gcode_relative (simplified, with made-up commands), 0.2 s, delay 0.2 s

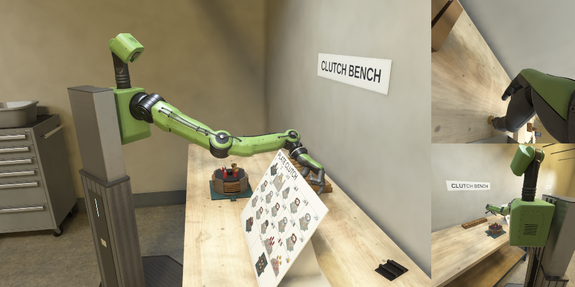R 310 -790 89, -64 -23 -74, 36 -93 -2, 25, tips 15 19 124, 15 74 125, 6 43 74, -10 41 66. Base. Camera -692 -1262 646, 69 66 -32, 68 -73 -5

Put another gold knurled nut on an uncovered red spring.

G91 G1 X-35.1 Y-23.4 Z-6.2 A-1.2 B2.4 C0.0 S24.7
